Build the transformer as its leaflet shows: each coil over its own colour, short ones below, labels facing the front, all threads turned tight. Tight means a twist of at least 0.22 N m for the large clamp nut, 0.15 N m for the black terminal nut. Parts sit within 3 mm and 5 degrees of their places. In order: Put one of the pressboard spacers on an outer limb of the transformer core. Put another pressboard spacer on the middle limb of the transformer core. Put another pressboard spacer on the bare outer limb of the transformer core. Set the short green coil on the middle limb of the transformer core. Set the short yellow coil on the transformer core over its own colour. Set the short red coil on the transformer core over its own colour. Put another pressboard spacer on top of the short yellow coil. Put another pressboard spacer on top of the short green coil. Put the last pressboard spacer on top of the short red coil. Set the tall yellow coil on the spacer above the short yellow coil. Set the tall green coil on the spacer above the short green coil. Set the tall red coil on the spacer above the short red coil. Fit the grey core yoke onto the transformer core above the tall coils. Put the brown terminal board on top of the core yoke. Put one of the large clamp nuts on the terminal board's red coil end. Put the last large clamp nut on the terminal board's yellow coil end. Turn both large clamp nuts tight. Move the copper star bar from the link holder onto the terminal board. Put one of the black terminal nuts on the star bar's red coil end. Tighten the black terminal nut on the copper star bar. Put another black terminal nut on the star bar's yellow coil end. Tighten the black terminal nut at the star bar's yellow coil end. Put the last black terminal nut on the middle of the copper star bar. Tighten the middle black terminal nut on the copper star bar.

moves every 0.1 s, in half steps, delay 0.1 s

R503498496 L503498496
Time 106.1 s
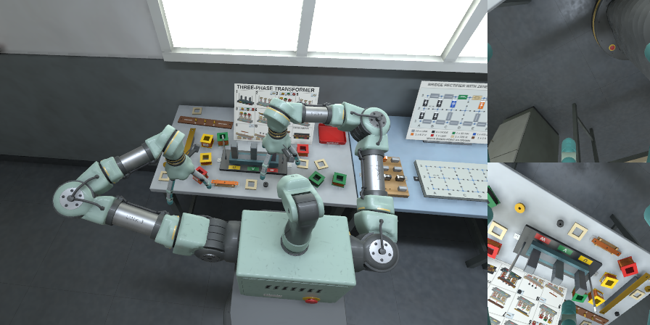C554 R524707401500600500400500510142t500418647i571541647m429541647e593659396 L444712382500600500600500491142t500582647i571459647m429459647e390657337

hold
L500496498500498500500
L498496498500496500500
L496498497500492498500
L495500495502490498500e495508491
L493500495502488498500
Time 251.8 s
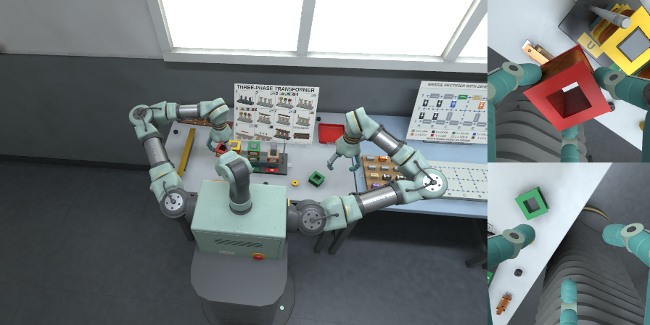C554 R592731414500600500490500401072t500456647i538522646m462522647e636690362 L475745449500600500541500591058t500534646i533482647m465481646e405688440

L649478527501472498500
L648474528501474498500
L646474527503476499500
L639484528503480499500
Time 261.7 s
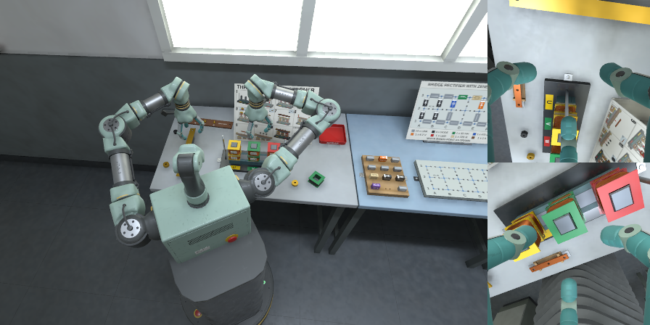C554 R507734466500600500548500412066t500459646i535521646m465521646e571689442 L433737468500600501446499584067t500541647i536479647m463479647e380684420

R393546586502456500500t500503500i497498500m503498500 L453606472500418500500t500500499i499501500m501501500
R391548582502456502500t500498501i503501501m497501501 L453604470500418500500t500501501
R389550576502456502500t500495501 L455600470500420500500t500503501i503498501m497498501
R382552566502458502500 L461582475500434500500
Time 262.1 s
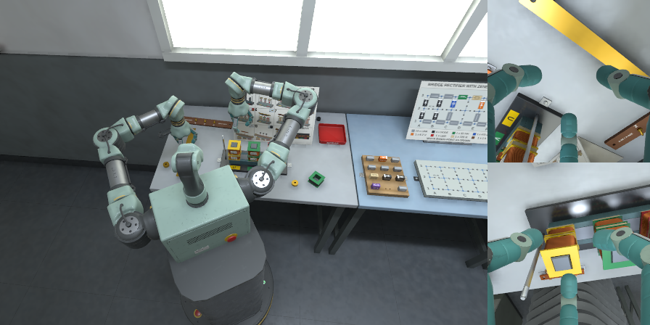C554 R488743482501600499570499429056t500463646i531518646m469518646e553688456 L424757464500600501412500547060t500539646i533481646m467481646e369699419

R376552553502460500500 L471562481500450500500
R368552539502460500500 L482532487500470500500
R365554529502460502500
R363554521504460502500
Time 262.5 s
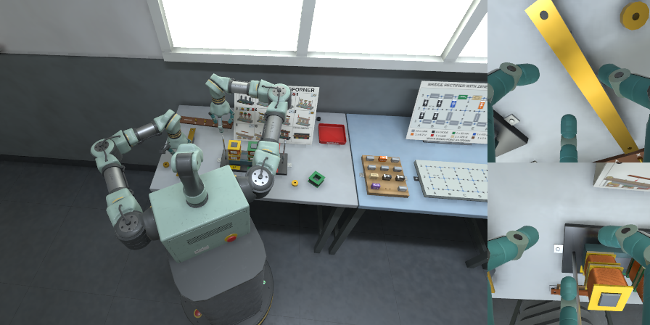C554 R465753494501600499586499449064t500460647i535520647m466520647e530691466 L418770460500600501401500513063t500540647i534480647m466480647e363710416

R363554517504462502500 L500498498
R365552515502462500500
R369550513502464500500
R390542508502470500500
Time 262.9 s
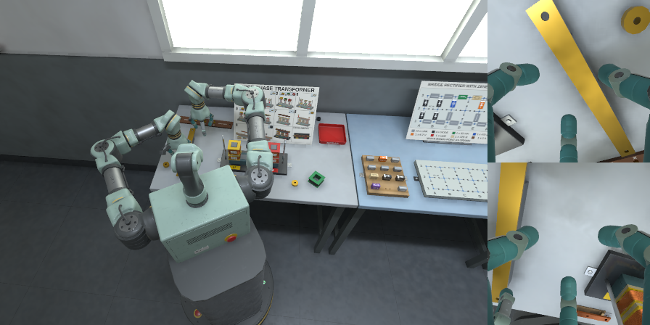C554 R440764498500600499596499472064t500460647i535520647m465520647e504697470 L418771460500600501401500512063t500540647i534480647m465480647e363711416

R418530505502478502500
R456514502502488502500
R484504499
hold
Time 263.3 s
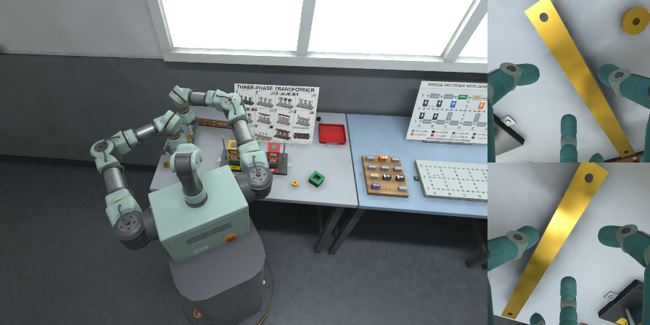C554 R423771499501600499599499488064t500460647i535520647m465520647e485702467 L418771460500600501401500512063t500540647i534480647m465480647e363711416

hold
hold
R500522498 L498524498
R500550496 L500552496
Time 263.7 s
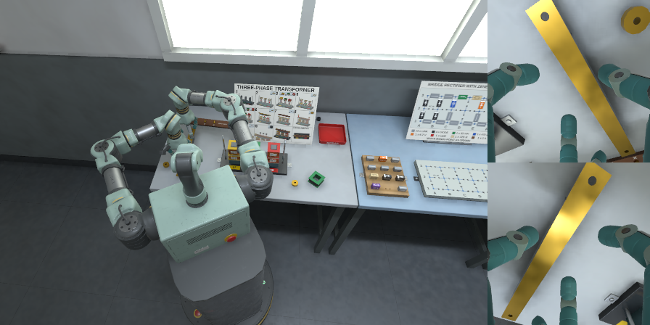C554 R423771499500600500599500488064t500460647i535520647m465520647e485702467 L418771460500600501401500512063t500540647i534480647m465480647e363711416

R502576496 L500578496498500498500
R502580498 L500582498
R502566498 L500568498
R500544496t500505500i496498500m504498500 L500546496t500496500i496502500m504502500
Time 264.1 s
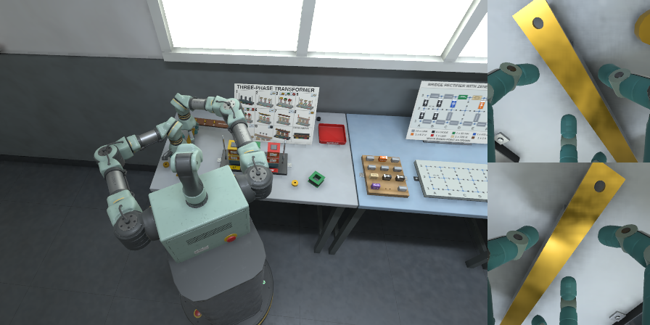C554 R423783499500600500599500488064t500460647i535520647m465520647e484710467 L418783460501600500401501512063t500540647i534480647m465480647e363719416

R500522496t500512500i489494500m511494500 L500522496t500488500i490506500m510506500
Rt500512500i489494500m511494500 L500508498t500488500i490506500m510506500
Rt500513500i489494500m511494500 Lt500488500i489506500m510506500
R502496498t500513500i489494500m512493500 Lt500488500i489506500m511506500
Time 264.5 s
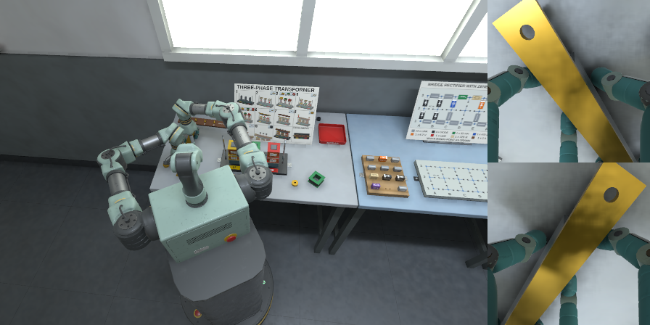C554 R422790499500600500599500488045t500470647i527515647m473515647e484714467 L418789460501600500401501512046t500530647i527484647m473484647e364723415

Rt500500499i501500499m512493499 Lt500501500i501500500m511506500
Rt500504498i497497498m505495498 L502498498i503500499m512508499
Rt500517493i484488491m514488491 Lt500489495i490508495m507507495
Rt500530486i470481481m525482481 Lt500474489i474516486m518514486
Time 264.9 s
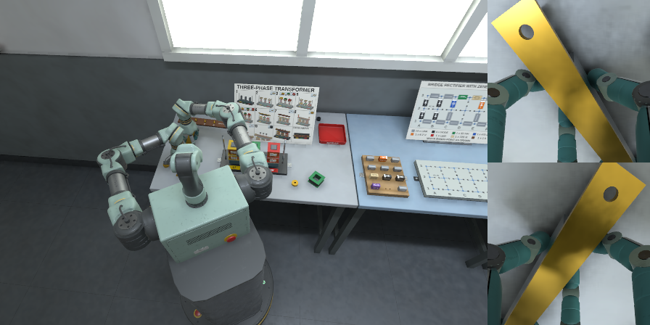C554 R423789499500600500599500488036t500471648i523515647m481514648e484714467 L418789460501600500401501512037t500530648i523485647m482487648e364723415

Rt500537479i465477473m532477472 Lt500463482i464521476m528520476
Rt500537479i475477479m525477477 Lt500462479i470523476m528523475
Rt500535481i480479482m521479480 Lt500462478i482523483m520523481
Lt500465481i487524486m516524484
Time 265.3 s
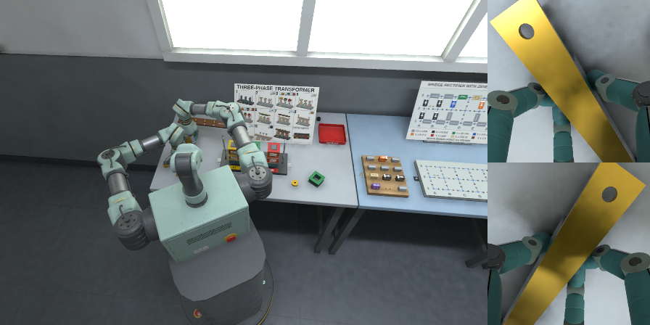C554 R423790499500600500599500488020t500473647i505513640m494513641e484714467 L418790460500600500401500512020t500527647i505487641m493487642e364723415

Lt500464480i488525486m515525484
hold
Li480521479m522521479
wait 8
R502494496
hold
hold
R502482496 L502484496
R502468496 L502470496
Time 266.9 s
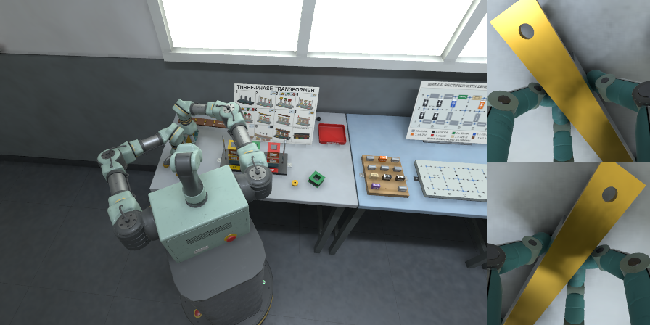C554 R423790499500600500599500488020t500473647i505513641m494513642e484714467 L418790460500600500401500512020t500527647i505487641m494487642e364723415

R502444498 L500446498
R502426496 L500426498
R500404496 L500406496e498454504
R500396494 L500398496e502446506
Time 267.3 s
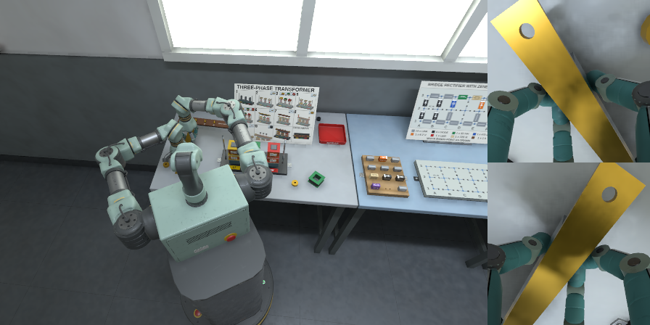C554 R423783500500600500599500488020t500473647i505513641m494513642e485709467 L418783460501600500401501512020t500527647i505487641m494487642e363719416

R500392496 L500394496e502436506
R502396494 L500396496
R502394496 L500394498
R502396496 L500396498
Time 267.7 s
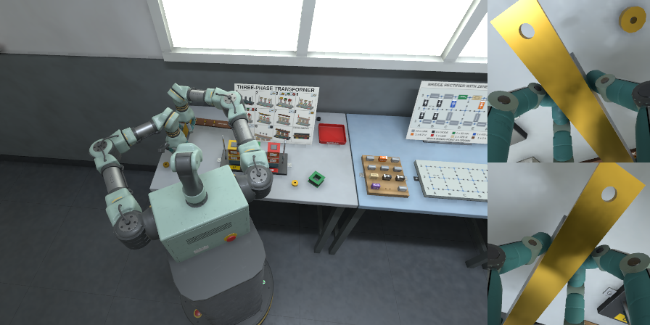C554 R423765499500600500599500488020t500473647i505513641m494513642e486698467 L418765460501600500401501512020t500527647i505487641m494487642e363708416

R500396496 L502396498
R500396494 L502396496
R500398494 L500398496
R502404494 L500404496
